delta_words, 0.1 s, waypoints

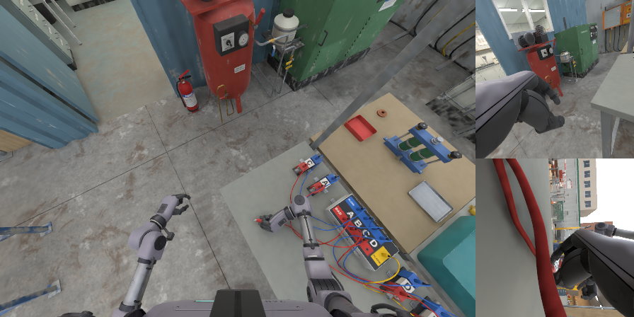R 120 879 0, -75 64 20, -43 -23 -87, 6, tips 13 32 125, 22 61 126, 5 44 74, -11 40 66, -27 38 60. L -239 778 82, 40 89 23, -6 28 -96, 12, tips 15 -27 125, 22 -65 125, 5 -44 74, -11 -40 66, -27 -38 60. Base. Head 0 69. Camera 893, 0 93 36, 100 0 0

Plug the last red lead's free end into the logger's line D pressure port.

R left 2 near 1 tipaway 0 close 6t502505500i499495500m500500500r500500500l500500499 L down 1 tipaway 0t500500500i500501500m500500500r500500500l500500500 B500500500 E499499
